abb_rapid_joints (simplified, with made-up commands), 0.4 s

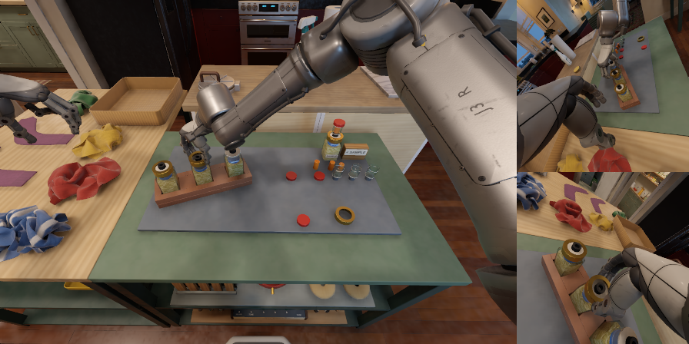R joints 114 17 -120 92 67 -18 72, 636 191 151, 0 -1 -100, 62 79 -1, 51, tips 13 17 134, 26 84 135, 7 83 135, -11 46 60. L joints 39 97 -22 102 124 -72 -38, 544 482 305, 0 0 -100, -54 84 0, 67, tips 12 -9 134, 25 -93 136, 7 -93 135, -11 -43 71. Torso joints 679. Base. Head 0 46. Camera 135 5 599, 70 0 -72, 0 -100 0
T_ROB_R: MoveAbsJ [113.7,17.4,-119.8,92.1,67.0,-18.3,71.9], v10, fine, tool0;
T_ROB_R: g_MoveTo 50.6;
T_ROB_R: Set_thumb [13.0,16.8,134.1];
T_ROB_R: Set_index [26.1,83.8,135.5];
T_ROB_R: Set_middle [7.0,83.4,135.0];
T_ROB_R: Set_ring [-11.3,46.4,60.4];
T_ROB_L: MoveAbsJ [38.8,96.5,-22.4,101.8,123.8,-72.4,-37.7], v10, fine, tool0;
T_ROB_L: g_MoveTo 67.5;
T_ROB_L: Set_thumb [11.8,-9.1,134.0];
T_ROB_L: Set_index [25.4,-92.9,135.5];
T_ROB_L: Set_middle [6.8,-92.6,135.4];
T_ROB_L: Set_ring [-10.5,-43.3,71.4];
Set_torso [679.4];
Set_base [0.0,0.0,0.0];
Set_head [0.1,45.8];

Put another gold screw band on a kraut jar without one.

T_ROB_R: MoveAbsJ [113.6,11.4,-113.2,92.5,67.6,-52.8,112.4], v80, fine, tool0;
T_ROB_R: g_MoveTo 35.6;
T_ROB_R: Set_thumb [15.0,36.8,131.1];
T_ROB_R: Set_index [24.7,74.2,134.3];
T_ROB_R: Set_middle [6.9,73.4,133.4];
T_ROB_R: Set_ring [-11.2,45.8,60.4];
T_ROB_L: MoveAbsJ [38.7,96.5,-22.4,101.8,123.8,-72.3,-37.9], v10, fine, tool0;
T_ROB_L: g_MoveTo 67.7;
T_ROB_L: Set_thumb [11.7,-9.4,134.1];
T_ROB_L: Set_index [25.4,-93.6,135.5];
T_ROB_L: Set_middle [6.1,-93.2,135.4];
T_ROB_L: Set_ring [-10.6,-43.9,71.4];
Set_base [0.0,-0.1,0.0];
